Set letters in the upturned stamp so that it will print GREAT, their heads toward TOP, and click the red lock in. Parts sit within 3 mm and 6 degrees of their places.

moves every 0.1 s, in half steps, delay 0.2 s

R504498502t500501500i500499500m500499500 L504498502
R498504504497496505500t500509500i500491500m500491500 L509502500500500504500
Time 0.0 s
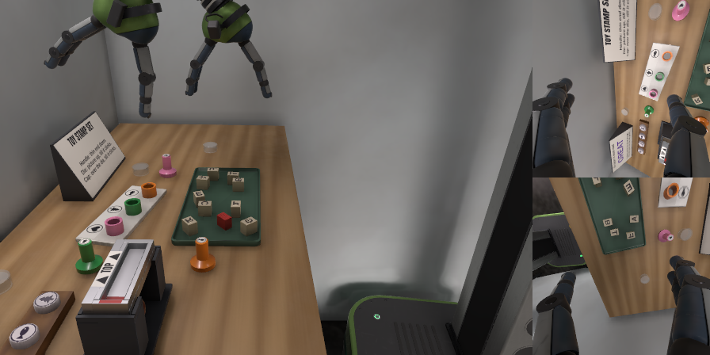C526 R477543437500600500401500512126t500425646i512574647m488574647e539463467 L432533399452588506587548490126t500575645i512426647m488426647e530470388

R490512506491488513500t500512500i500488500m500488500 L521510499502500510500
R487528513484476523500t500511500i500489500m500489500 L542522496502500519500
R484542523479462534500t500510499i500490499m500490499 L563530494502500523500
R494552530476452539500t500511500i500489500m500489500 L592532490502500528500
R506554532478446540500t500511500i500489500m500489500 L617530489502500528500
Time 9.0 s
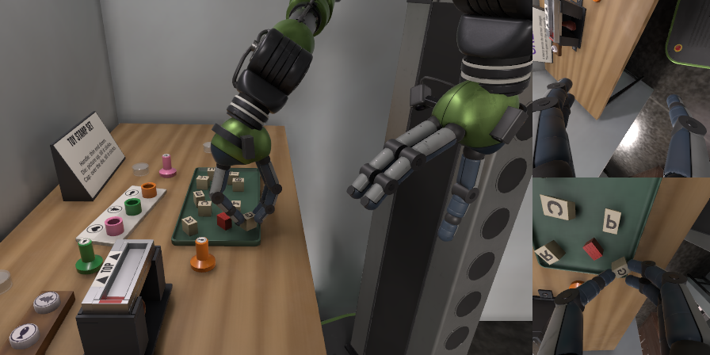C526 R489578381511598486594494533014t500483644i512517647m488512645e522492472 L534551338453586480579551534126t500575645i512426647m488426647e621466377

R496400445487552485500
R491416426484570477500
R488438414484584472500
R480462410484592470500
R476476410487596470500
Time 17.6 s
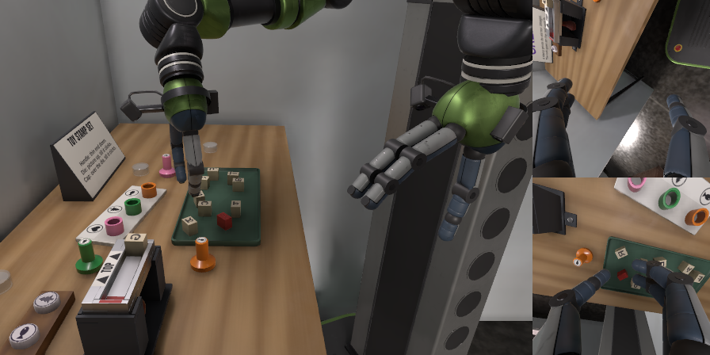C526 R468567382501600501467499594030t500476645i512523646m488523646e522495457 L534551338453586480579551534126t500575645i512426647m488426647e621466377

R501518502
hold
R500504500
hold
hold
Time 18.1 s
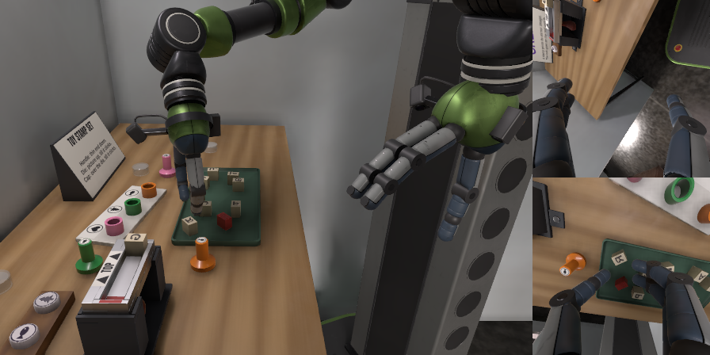C526 R468574383500600500468500595030t500476645i512523646m488523646e522495457 L534551338453586480579551534126t500575645i512426647m488426647e621466377

hold
hold
hold
R502500499
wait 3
R495512496
R493524493
R496536493
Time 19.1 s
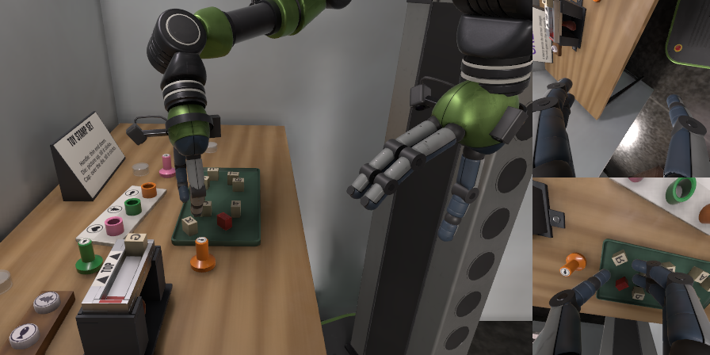C526 R468574383500600500468500595030t500476645i512523646m488523646e522495456 L534551338453586480579551534126t500575645i512426647m488426647e621466377

R498536497
R499530498
R500522500t500504500i500496500m500497500
Rm500496500
Rt500504500i500496500
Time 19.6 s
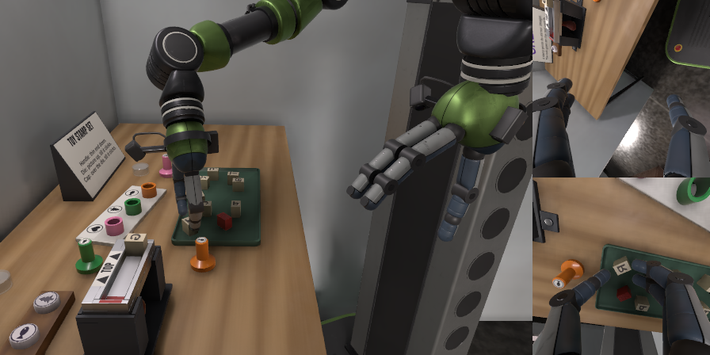C526 R467580382500600500468500595030t500476645i512523646m488523646e520495454 L534551338453586480579551534126t500575645i512426647m488426647e621466377

Rt500504500i500496500m500496500
Rt500504500i500496500m500496500
Rt500500501i500500501m500501500
Rt500503499i500498499m500498499
Rt500506498i500495498m500497499
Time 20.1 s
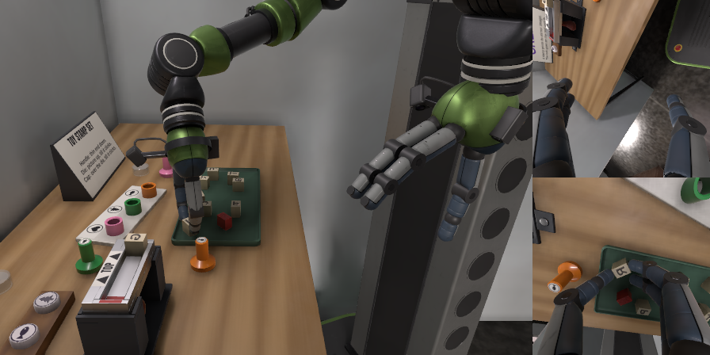C526 R467582382500600500468500595019t500482645i512518646m488518646e519495454 L534551338453586480579551534126t500575645i512426647m488426647e621466377

R498498501t500507497i500494498m500495499
R498484501
R497466499499498503500t500504499
R495438496501492504500i500494498
R490416492500484507500i500493498
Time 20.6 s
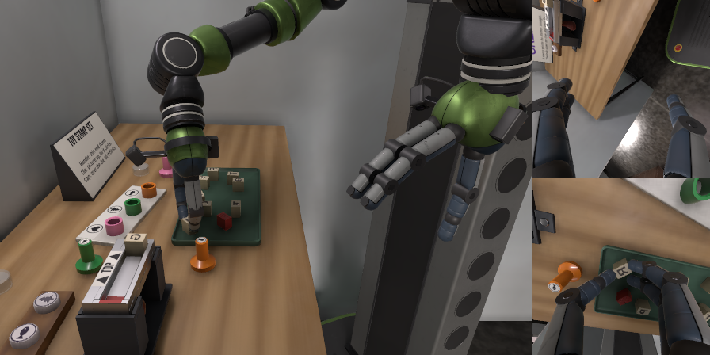C526 R467581382500600500468500595014t500484644i512518647m488514645e519495454 L534551338453586480579551534126t500575645i512426647m488426647e621466377

R476400482502468513500m500499500
R464400471502450521500
R452416457503432527500
R447438449506418530500
R447460442507410532500
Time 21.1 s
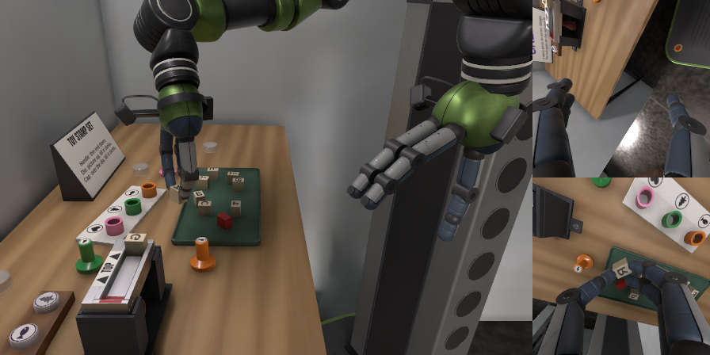C526 R463564379492600500453496588014t500484645i512518647m488513645e520495454 L534551338453586480579551534126t500575645i512426647m488426647e621466377

R452474439507406532500
R459484436507406529500
R467492436509404528500
R475496435510404525500
R482498437510402525500
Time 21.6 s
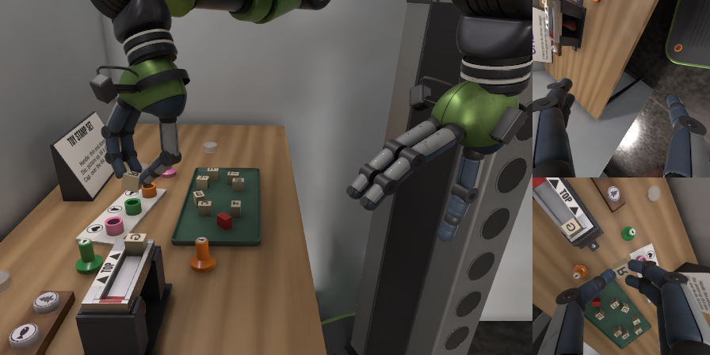C526 R451555367471595492411477540014t500484645i512517647m488512645e509495443 L534551338453586480579551534126t500575645i512426647m488426647e621466377

R488498438511402524500
R493500442513402523500
R496500445514404522500
R500500450516404520500
R505498453518402519500
